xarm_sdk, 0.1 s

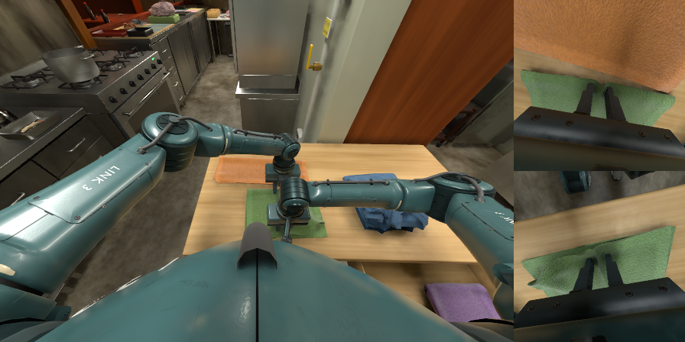R 333 -83 819, 7 0 -100, -2 100 0, 22. L 475 -83 818, -3 0 -100, 0 -100 0, 22. Base. Head 0 49. Camera 107 0 1347, 66 0 -75, 0 -100 0
right.set_servo_cartesian([332.7, -82.9, 819.2, -179.8, 3.8, -178.9])
right.set_gripper_position(171)
left.set_servo_cartesian([474.6, -82.9, 818.2, -179.9, 1.8, 0.0])
left.set_gripper_position(170)
base.move(0.0, 0.0, 0.0)
head.move(0.1, 48.8)

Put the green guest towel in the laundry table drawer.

right.set_servo_cartesian([332.8, -83.9, 816.2, -179.8, 3.3, -178.9])
right.set_gripper_position(132)
left.set_servo_cartesian([473.6, -82.9, 815.2, -179.9, 1.8, 0.0])
left.set_gripper_position(131)
base.move(-0.2, -0.1, 0.0)
